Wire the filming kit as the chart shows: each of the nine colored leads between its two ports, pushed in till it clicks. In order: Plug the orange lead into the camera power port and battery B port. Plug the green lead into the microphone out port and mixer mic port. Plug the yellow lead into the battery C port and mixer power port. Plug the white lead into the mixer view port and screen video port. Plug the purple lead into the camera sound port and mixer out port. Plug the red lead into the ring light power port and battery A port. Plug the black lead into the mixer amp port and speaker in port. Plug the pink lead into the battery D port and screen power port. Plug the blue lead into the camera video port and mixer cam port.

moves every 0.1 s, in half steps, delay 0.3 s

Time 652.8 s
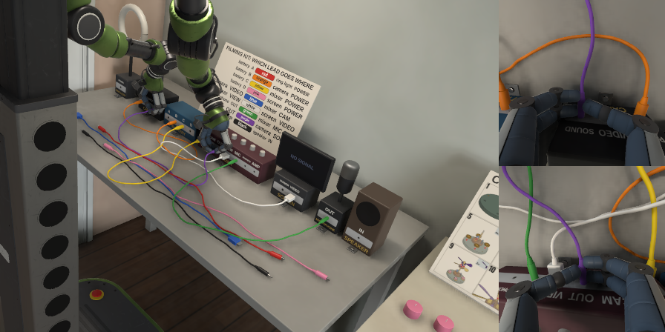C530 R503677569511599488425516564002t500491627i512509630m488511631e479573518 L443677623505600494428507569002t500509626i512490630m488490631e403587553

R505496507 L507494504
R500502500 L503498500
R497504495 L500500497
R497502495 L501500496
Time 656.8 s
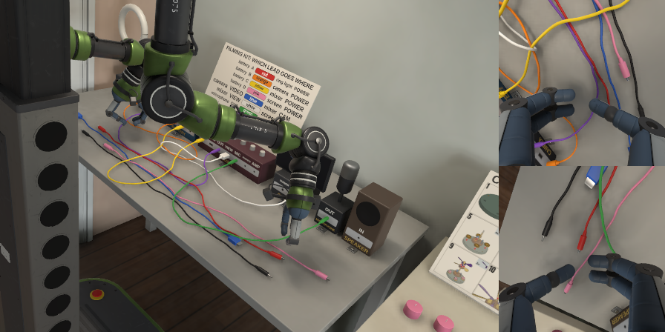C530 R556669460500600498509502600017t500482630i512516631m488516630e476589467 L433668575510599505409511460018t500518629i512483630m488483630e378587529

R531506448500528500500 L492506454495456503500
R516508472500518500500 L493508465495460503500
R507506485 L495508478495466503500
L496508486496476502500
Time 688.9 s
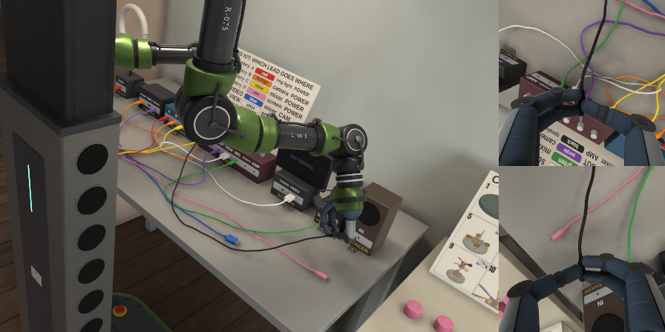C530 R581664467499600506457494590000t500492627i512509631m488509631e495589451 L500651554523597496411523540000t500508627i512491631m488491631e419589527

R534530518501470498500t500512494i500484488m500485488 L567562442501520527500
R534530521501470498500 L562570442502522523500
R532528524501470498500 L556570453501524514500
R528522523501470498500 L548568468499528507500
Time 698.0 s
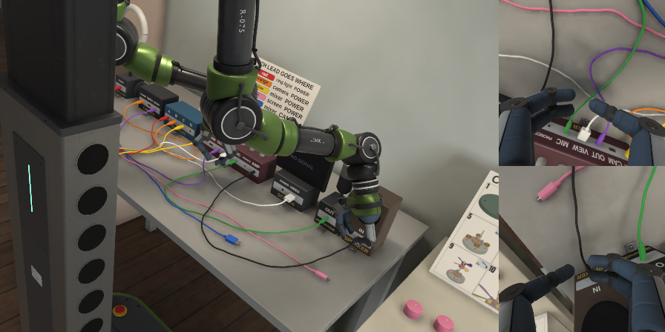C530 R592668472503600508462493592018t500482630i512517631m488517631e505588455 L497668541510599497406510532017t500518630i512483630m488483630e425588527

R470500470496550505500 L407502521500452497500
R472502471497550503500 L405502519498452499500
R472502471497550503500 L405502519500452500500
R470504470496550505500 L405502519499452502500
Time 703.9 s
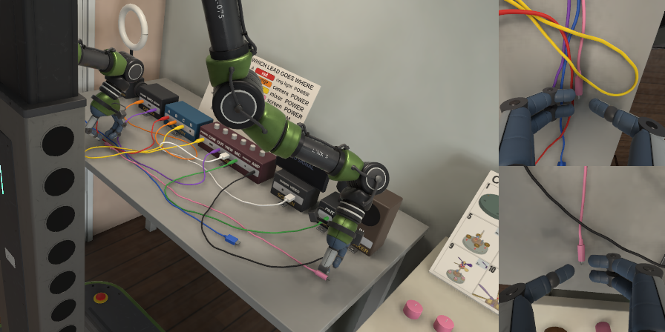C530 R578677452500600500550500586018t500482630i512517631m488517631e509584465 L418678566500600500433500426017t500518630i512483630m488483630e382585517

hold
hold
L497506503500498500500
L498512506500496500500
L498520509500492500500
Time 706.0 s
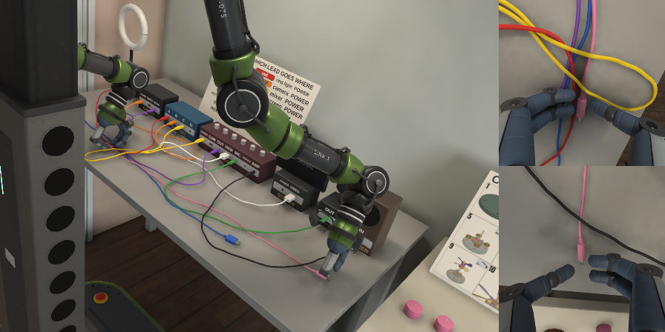C530 R579678452500600500550500586018t500482630i512517631m488517631e510584465 L423683563500600500438500421017t500518630i512483630m488483630e382586521

R474534515500508500500 L496508499m500500501
R481534510500508500500 L496508499
R490526505500508500500 L496508499m500500502
R496514502
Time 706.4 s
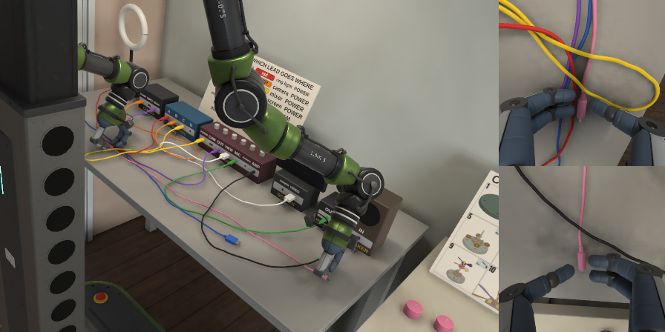C530 R575682454500600500553500585018t500482630i512517631m488517631e509584465 L423684563500600500438500421017t500518629i512483630m488484629e383586522

R497508500t500504501i500496500m500496500 L496510499t500496501i500504501m500503502
R499508502i500495500m500495500 Lt500495500m500499501
Ri500495500 Li500505500
Rt500503501i500495500m500495500 Lt500495500i500505500
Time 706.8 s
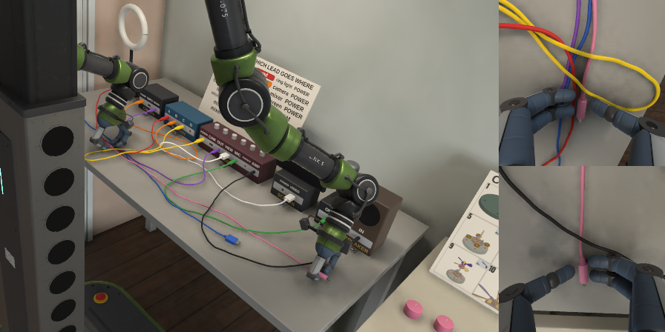C530 R574684454500600499556501583014t500484628i512515631m488515631e511583465 L423684563501600500438500422015t500516629i512484631m488484629e383586522

R497508503t500503501i500495500m500495500 Lt500496501i500501500m500498502
Rt500499501i500499500m500499500 Lt500496501i500499500
Rt500501500i500498499m500498499 Lt500501500i500502500m500499502
Rt500504499i500497498m500497498 Lt500499499i500504499m500502501
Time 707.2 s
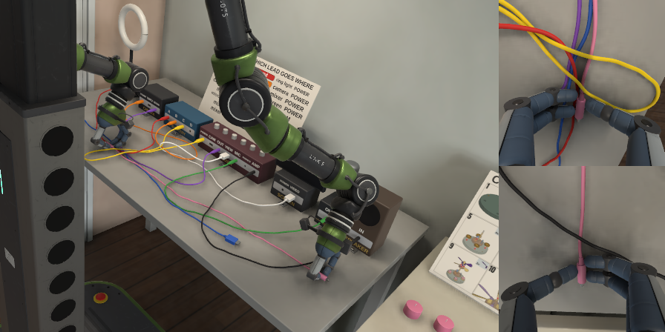C530 R574684454500600500556500583007t500487628i512511631m488511631e511583465 L423684563501600500438501421009t500511629i512486630m488484629e383586522

Rt500505498i500496498m500496498 Lt500497497i500506498m500503500
Lm500503500
Rt500504499
Lt500497499
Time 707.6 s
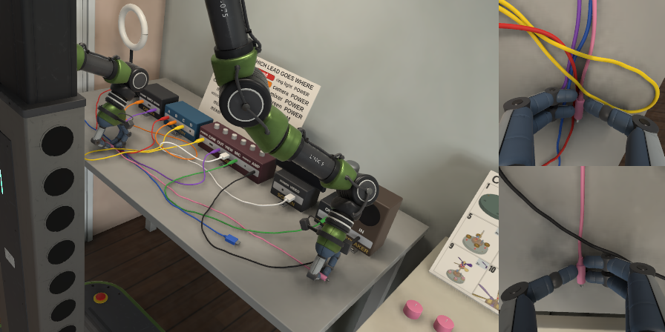C530 R574684454500600500556500583006t500487627i512510630m488510630e511583465 L423684563501600500438501422007t500510628i512486630m488485628e383586522

hold
hold
hold
R497504500 L494506498
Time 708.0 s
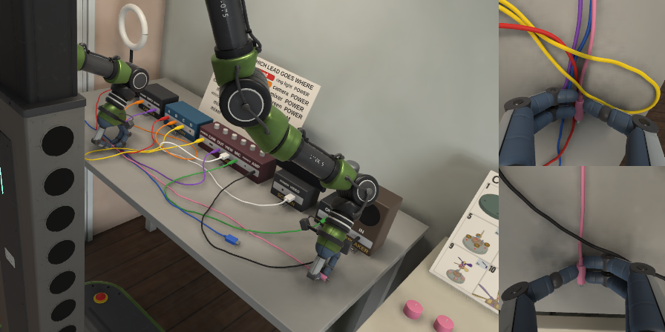C530 R574685454500600500556500583006t500487627i512510630m488510630e511583465 L423684563501600500438501422006t500509627i512487629m488485628e383586522

R496500502 L494502498
hold
R497498500 L494500498
R497494500 L494496498
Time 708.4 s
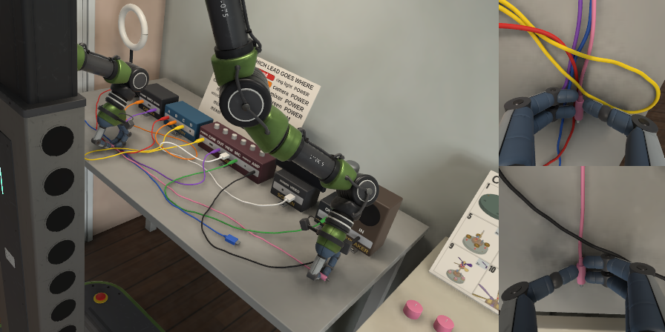C530 R574684454500600500556500583006t500487627i512510630m488510630e511583465 L423684563501600500438501422006t500509627i512487630m488485628e383586522

R497490500 L494492498
R497482500t500503499i500497499m500497499 L496486499
R497478500t500502499m500498499 L498480499i500504499
R498474499 L498476499
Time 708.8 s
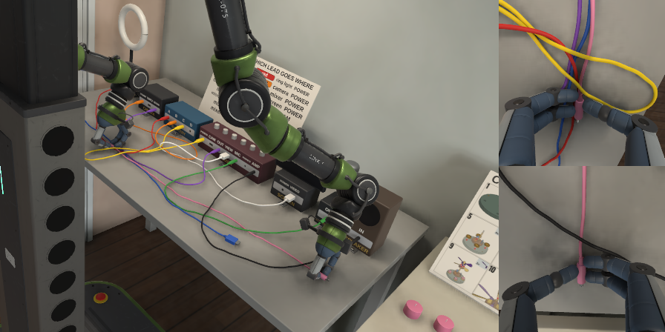C530 R574684455500600500556500583006t500487628i512510630m488510630e510584465 L423683563500600500438500421006t500509628i512488630m488485629e382586521

R496476499 L497478497m500503500
R498482499 L497484500i500504498
L497492500t500497498
Lt500496498m500503499
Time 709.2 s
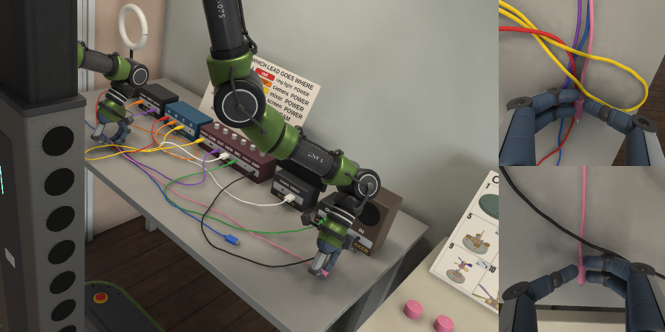C530 R574680455500600500556500583006t500487628i512510630m488511630e508584465 L423680563500600500438500421005t500509628i512488630m488485629e381586520

hold
hold
L498500499
L500500497t500498500i500503499m500502500
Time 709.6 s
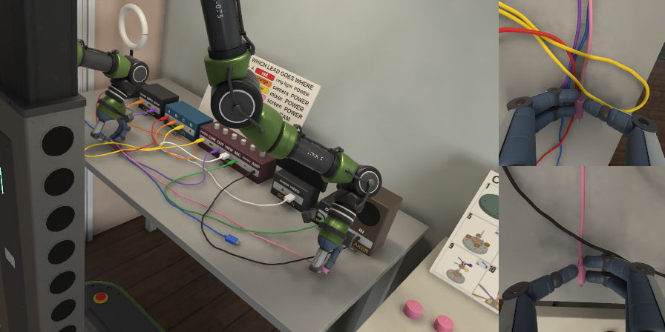C530 R574679455500600500556500583006t500487628i512510630m488511630e507584465 L423679563500600500438500421005t500509628i512488630m488486630e381586520

L503500487
L510500472
L524500444
L534500419t500498499i500503499m500502499
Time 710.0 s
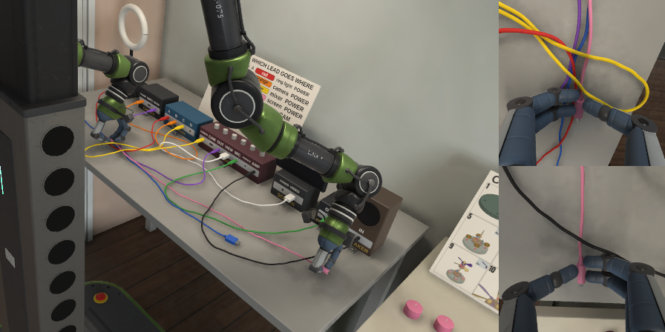C530 R574679455500600500556500583006t500487628i512510630m488511630e507584465 L423679562500600500438500421005t500509629i512489630m488486631e381586520

L541500401t500497499i500503499m500502499
L542500394t500497502i500504501m500504501
L540508403t500499502m500504501
L534518416i500503501m500504501
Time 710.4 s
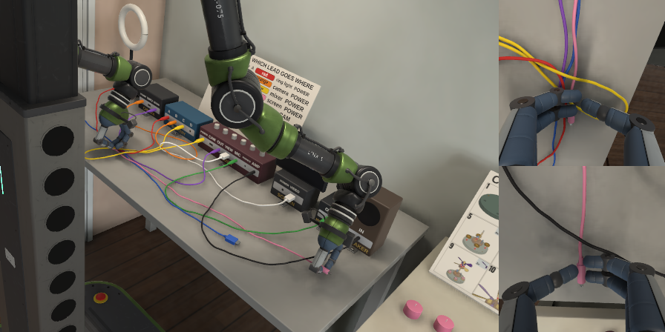C530 R574679455500600500556500583006t500487628i512510630m488511630e507584465 L428679551500600500438500422000t500507627i512492629m488488630e375585523

L523524441m500505500
L513518469t500499499i500501499m500501499
L505510488t500497498i500502499m500501499
Lt500495497i500504498m500502498
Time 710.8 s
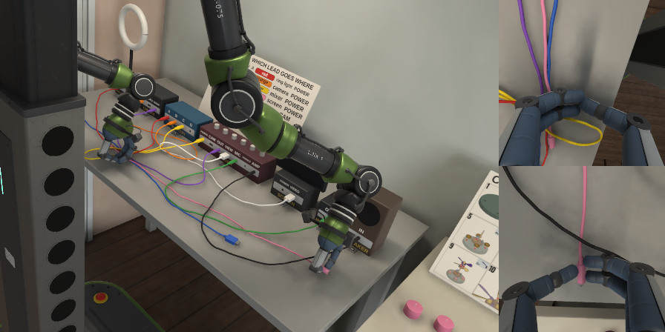C530 R574679455500600500556500583006t500487628i512510630m488511630e507584465 L435681537500600501438500422000t500506629i512495631m488493631e372585531

Lt500495497i500504498m500503498
L497498500500500500500t500497499i500502499m500502499
L497490500t500500499i500500499m500499500
L497474500t500507501i500494500m500495501
L492448509500498500500t500513501i500489500m500491501
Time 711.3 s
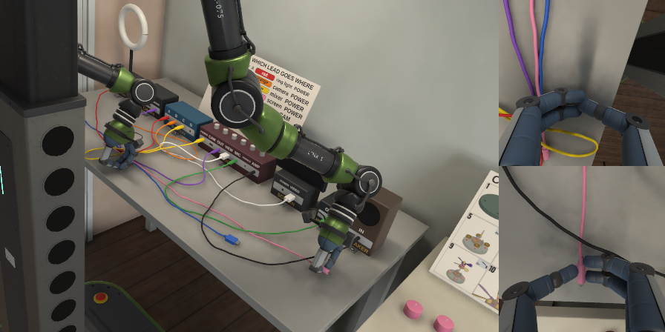C530 R574679455500600500556500583006t500487628i512510630m488511630e507584465 L435683535500600500438500421000t500503628i512496630m488494629e373585532

L484424526t500513502i500489501m500491501
L469428552501498498500t500509501
L453454581503498497500t500504500
L442484600505496497500
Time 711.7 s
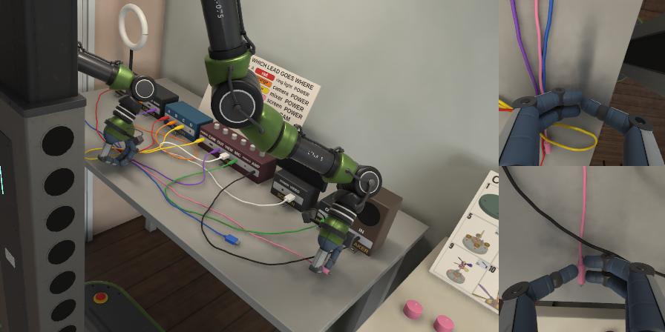C530 R574679455500600500556500583006t500487628i512510630m488511630e507584465 L435675537500600500439500421010t500514629i512487630m488487630e369584530

L435502608507496495500
L439516600506498500500
L446530588502498501500
L460538566498500506500
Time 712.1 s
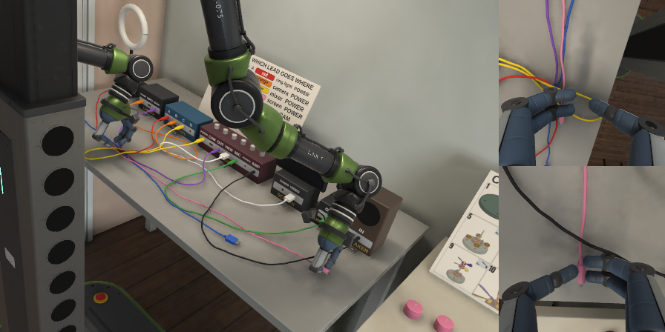C530 R574679455500600500556500583006t500487628i512510630m488511630e507584465 L428670549502600501440502420017t500518629i512484631m488484631e370583518

L474536543498500506500
L486528522498500506500
L492518509
L496510505
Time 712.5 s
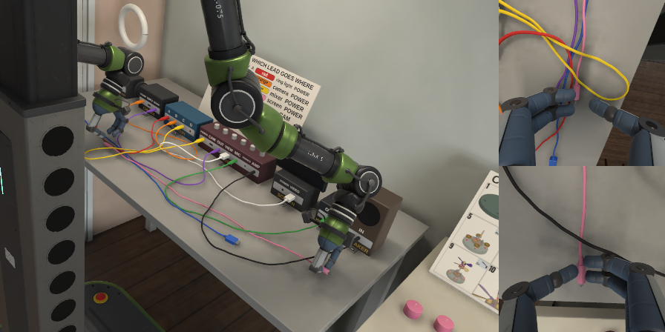C530 R574679455500600500556500583006t500487628i512510630m488511630e507584465 L420674563502600500441502419017t500518629i512484631m488484631e380585516

L497506500
hold
hold
hold
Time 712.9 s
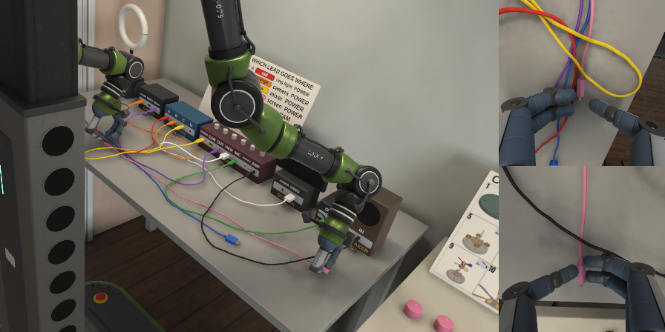C530 R574679455500600500556500583006t500487628i512510630m488511630e507584465 L419678565500600500441500419017t500518629i512484631m488484631e382585517

L499506502
L497514503
L497522503
L499526502
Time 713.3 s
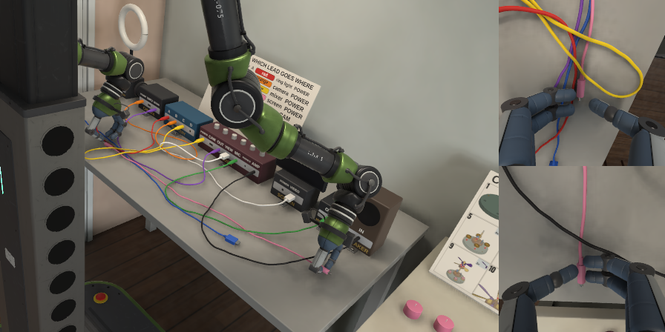C530 R574679455500600500556500583006t500487628i512510630m488511630e507584465 L419678565500600500441500419017t500518629i512484631m488484631e382585518

L499524502501498498500
L500518500
L505510494
L512504489500500500500
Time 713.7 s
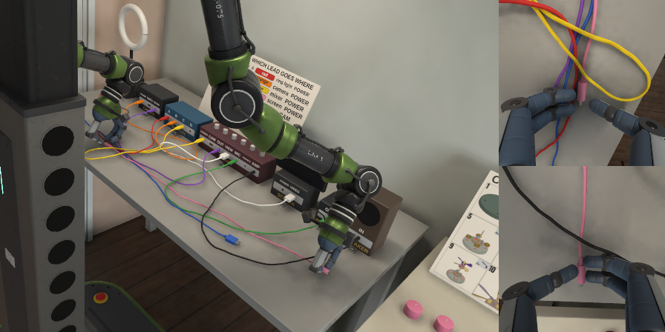C530 R574679455500600500556500583006t500487628i512510630m488511630e507584465 L419683566500600500441500419017t500518629i512484631m488484631e384586519

L516500484
L519500484
L514500486
L511500491
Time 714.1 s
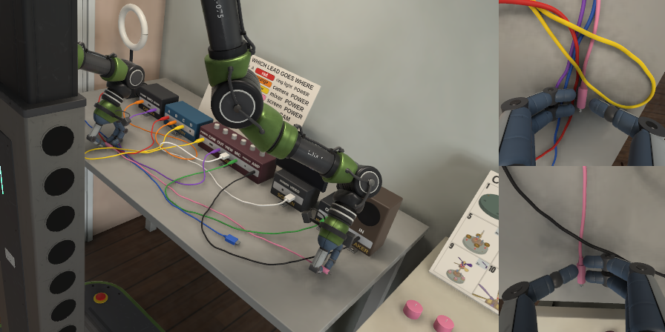C530 R574679455500600500556500583006t500487628i512510630m488511630e507584465 L421683564500600500441500419017t500518629i512484631m488484631e383586520

L505500494
L503500497
hold
hold
